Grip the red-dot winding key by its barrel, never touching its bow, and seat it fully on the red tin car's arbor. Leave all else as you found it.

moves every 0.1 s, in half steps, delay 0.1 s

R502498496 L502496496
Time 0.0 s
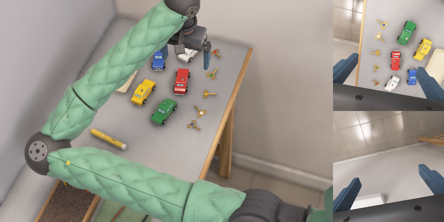C553 R618775488500600500406500535110e721773439 L493775492500600500406500535110e406775420

L506498507500496500500
L513504521500490500493
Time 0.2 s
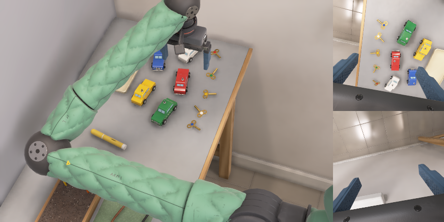C553 R618775487500600500406500535110e721773439 L493775492500600500406500534110e406775420

L523512543500482500500
L533522565500472500489
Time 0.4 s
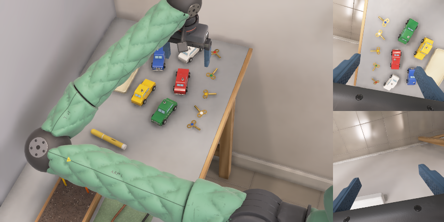C553 R618775487500600500406500535110e721773439 L495776495500600500404500530103e407773421

L541532577502468501500
L543538578502468501490
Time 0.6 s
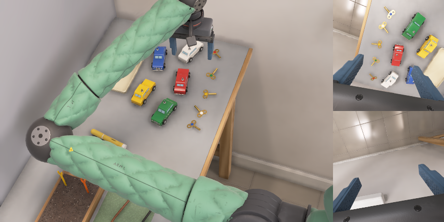C553 R618775488500600500406500535110e721773439 L499779503500600499402500519092e408768425

L540542579502466501500
L539544576503468499489e536448553
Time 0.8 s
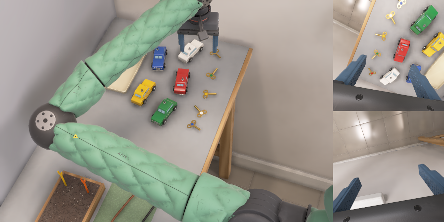C553 R618775488500600500406500535110e721773439 L502783510500600499400500510082e411761429

L540550574503468499500e539456556
R501496498 L539554571501468498489
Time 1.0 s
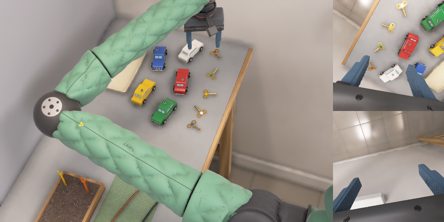C553 R618775487500600500406500535110e721773439 L507790520500600499400500494071e415755434

L536556568501468498500
L535562565502466501490
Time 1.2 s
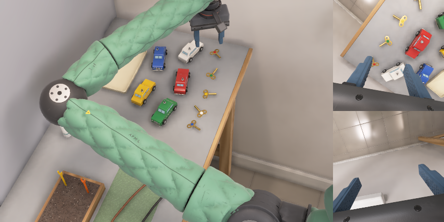C553 R618775488500600500406500535110e721773439 L511796528500600499402500483060e419751440

L531564559502464501500
L527566553503464499500e546486555
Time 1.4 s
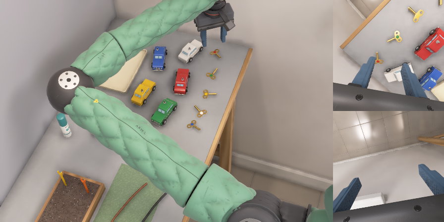C553 R618775488500600500406500535110e721773439 L515803535499600499405499470050e424747445

L522564540503468499500
L516562529503470499500e536482538
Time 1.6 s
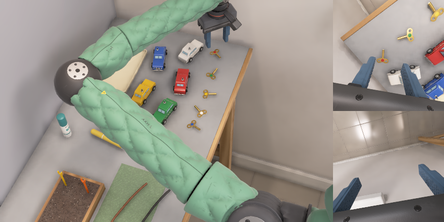C553 R618775488500600500406500535110e721773439 L517811541500600499409499458050e428745450

L509546515503480499500e531478529
L507534505
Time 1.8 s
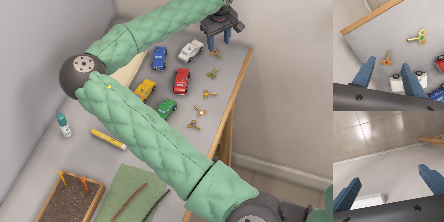C553 R618775488500600500406500535110e721773439 L519817544500600499414500449050e431743453

L503518499
L501506498
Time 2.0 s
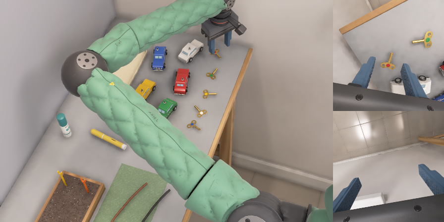C553 R618775488500600500406500535110e721773439 L519821544500600500415500447050e432742454

hold
hold
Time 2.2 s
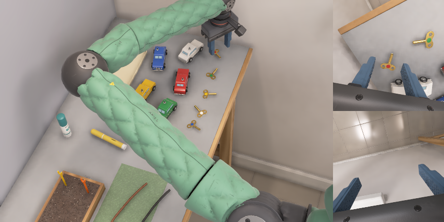C553 R618775488500600500406500535110e721773439 L519821544500600500415500447050e432742455

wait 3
L500494496
L501492494
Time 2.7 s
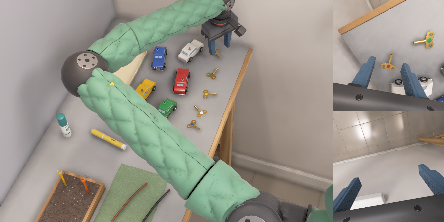C553 R618775488500600500406500535110e721773439 L519821544500600500415500447050e432742455

hold
hold
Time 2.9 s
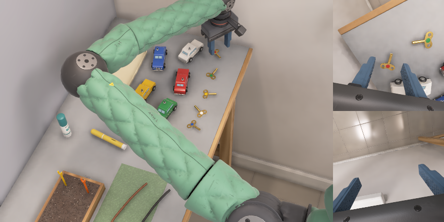C553 R618775488500600500406500535110e721773439 L519821544500600500415500447050e432742454

hold
L500508496500500500477
L499520493499502502465
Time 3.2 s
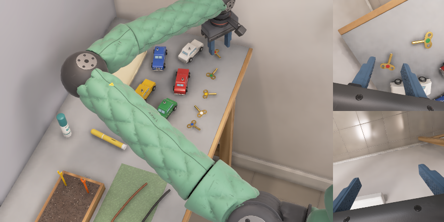C553 R618775488500600500406500535110e721773439 L519821544500600500415500447050e432742454

L497530492
L500530496500502500500
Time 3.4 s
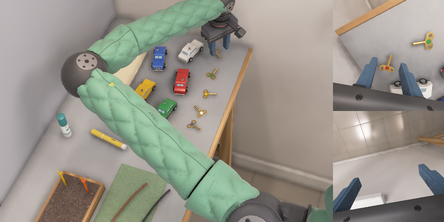C553 R618775488500600500406500535110e721773439 L519823544500600500415500448031e432743455

L500524496
L502516496e515494515
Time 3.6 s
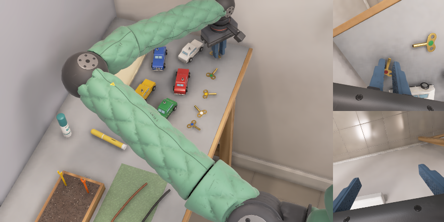C553 R618775488500600500406500535110e721773439 L519827543500600500414499449015e432744455

hold
L501500498
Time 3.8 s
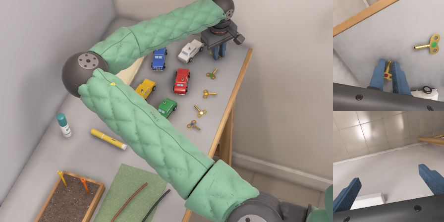C553 R618775488500600500406500535110e721773439 L519829543500600500414500449015e432743455

hold
L501500498500500500485
